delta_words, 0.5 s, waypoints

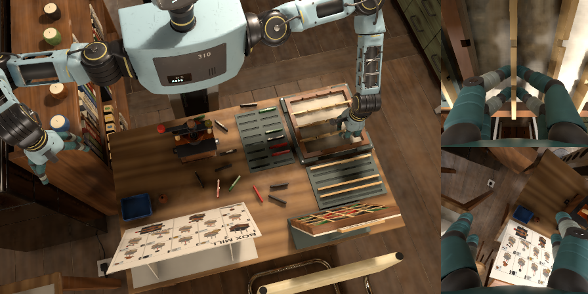R -439 879 307, 0 100 0, 73 0 68, 112, tips 19 -66 131, 19 66 131, -19 66 131, -19 -66 131. L 437 1212 529, 0 100 0, -22 0 98, 0, tips 19 7 130, 19 -9 131, -19 -8 131, -19 8 130. Base. Camera 1232, -2 93 36, 100 2 0

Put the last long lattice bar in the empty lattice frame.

R right 0r500500500 L right 0 tipaway 0 open 12t500507500i500492501m500492501r500508500 B500500500
